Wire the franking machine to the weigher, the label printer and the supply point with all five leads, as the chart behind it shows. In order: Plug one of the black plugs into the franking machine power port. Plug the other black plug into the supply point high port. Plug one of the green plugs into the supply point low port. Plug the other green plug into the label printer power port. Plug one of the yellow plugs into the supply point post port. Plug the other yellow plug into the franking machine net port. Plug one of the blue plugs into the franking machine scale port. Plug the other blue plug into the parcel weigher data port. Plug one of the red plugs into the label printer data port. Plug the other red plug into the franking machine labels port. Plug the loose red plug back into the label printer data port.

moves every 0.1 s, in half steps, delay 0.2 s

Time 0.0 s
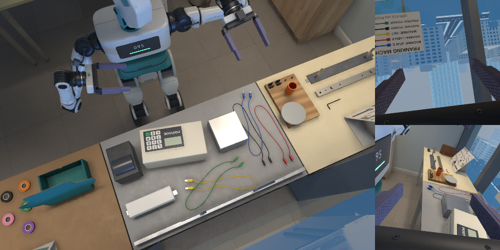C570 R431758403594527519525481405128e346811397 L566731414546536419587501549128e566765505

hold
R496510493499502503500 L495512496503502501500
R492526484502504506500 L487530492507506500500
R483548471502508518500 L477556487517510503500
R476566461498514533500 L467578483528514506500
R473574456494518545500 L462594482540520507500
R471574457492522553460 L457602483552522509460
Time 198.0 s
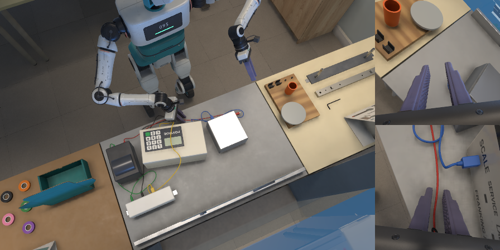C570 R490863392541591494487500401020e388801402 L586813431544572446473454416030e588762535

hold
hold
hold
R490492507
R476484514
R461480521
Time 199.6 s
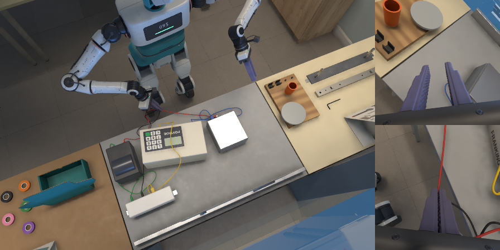C570 R454856406541591494487499401001e354788414 L586813431544572446473454416030e588762535

R418500485
R422498470
R430498455
R446498437
R465498425
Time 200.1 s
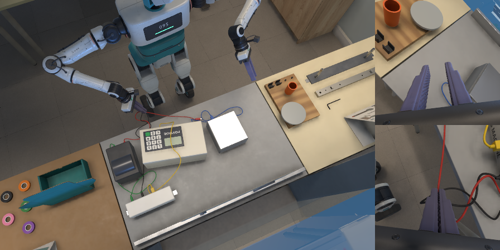C570 R432856401541591494487500401001e338769427 L586813431544572446473454416030e588762535

R481500417
R492506419
R499516433
R502526453
R505526471
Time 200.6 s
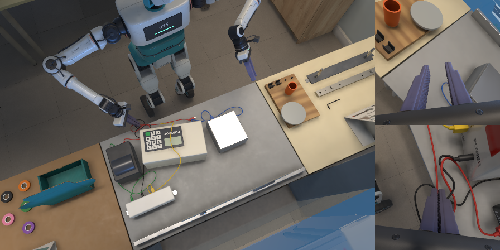C570 R425857381541591495487500401001e339769426 L586813431544572446473454416030e588762535

R504522485
hold
hold
hold
R500502500
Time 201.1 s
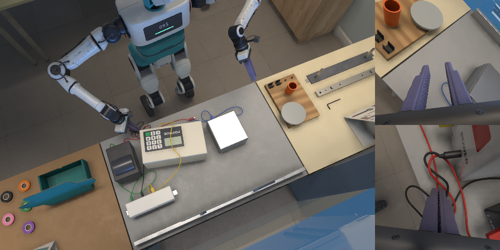C570 R426862375541591494487500401001e342775422 L586813431544572446473454416030e588762535

R500502500500500500524
hold
hold
hold
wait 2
R503490501
